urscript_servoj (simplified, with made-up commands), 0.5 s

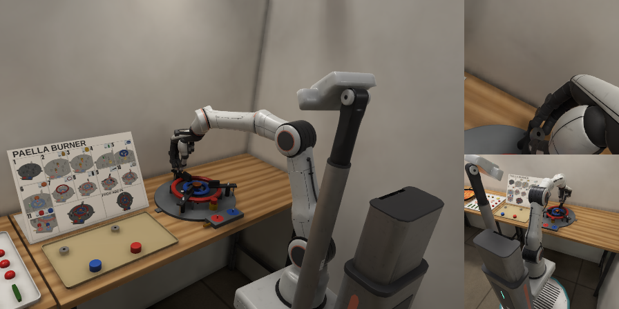R joints -9 17 87 -18 45 2, 737 113 98, 1 3 -100, 100 0 1, 16, tips 21 48 176, 33 86 178, 8 86 177, -14 61 79, -31 59 72. Torso joints 301. Base. Camera -480 796 760, 72 -57 -39, -58 -81 12
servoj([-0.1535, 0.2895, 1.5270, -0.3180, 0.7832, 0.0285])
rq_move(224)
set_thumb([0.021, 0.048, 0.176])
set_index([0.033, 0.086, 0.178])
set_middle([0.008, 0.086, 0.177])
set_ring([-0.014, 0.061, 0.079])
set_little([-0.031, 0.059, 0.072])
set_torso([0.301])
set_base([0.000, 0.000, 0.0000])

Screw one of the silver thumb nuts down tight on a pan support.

servoj([-0.1738, 0.2935, 1.5482, -0.4127, 0.7707, 0.1914])
rq_move(251)
set_thumb([0.023, 0.066, 0.171])
set_index([0.031, 0.075, 0.175])
set_middle([0.008, 0.080, 0.175])
set_ring([-0.015, 0.060, 0.079])
